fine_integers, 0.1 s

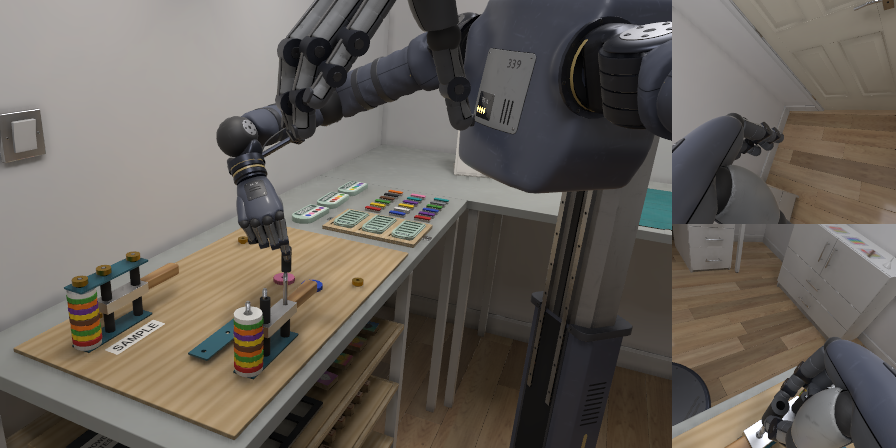R 424 -127 1030, -31 4 -95, 10 100 1, 5, tips 15 32 124, 16 59 126, 6 45 63, -10 42 56, -22 42 51. L 480 414 1362, 0 0 -100, -100 0 0, 96, tips 15 12 123, 21 -106 124, 4 -106 125, -13 -107 122, -28 -104 102. Camera 623 767 1423, -29 -89 -35, -96 29 4
42358,-12719,102996,-1373,-28232,-380,488,1546,3201,12403,1568,5859,12553,650,4519,6251,-982,4228,5613,-2182,4176,5090,47984,41429,136188,22210,-22206,6,9600,1508,1204,12307,2108,-10568,12423,400,-10621,12530,-1251,-10690,12154,-2810,-10439,10221

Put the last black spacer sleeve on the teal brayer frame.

42597,-12650,102795,-1369,-28233,-387,0,1596,4577,12007,1795,4537,12106,645,4521,6243,-989,4242,5601,-2110,4093,5155,47991,41424,136187,22217,-22200,2,9600,1508,1204,12307,2108,-10568,12423,400,-10621,12530,-1251,-10690,12154,-2810,-10439,10221
